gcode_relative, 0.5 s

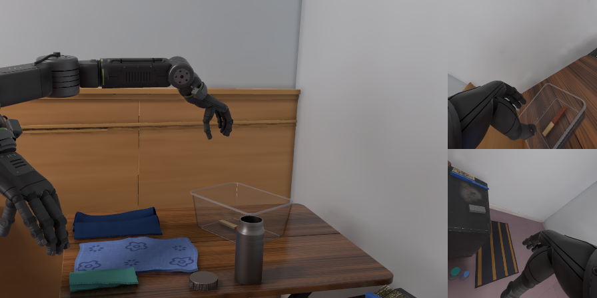R 406 65 829, 0 0 -100, 100 0 0, 81, tips 13 -10 103, 18 89 104, 3 90 105, -11 90 102, -24 88 86. L 368 811 856, 6 11 -99, -59 -80 -12, 40, tips 13 -13 104, 18 -65 106, 3 -66 105, -10 -66 102, -23 -68 92. Camera 877 -448 1098, -36 91 -21, 93 37 5

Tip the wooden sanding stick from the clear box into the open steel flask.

T1 G91 G1 X0.3 Y0.3 Z-46.2
T2 G91 G1 X0.1 Y-0.3 Z-46.6 A0.0 B0.0 C0.0 S39.7
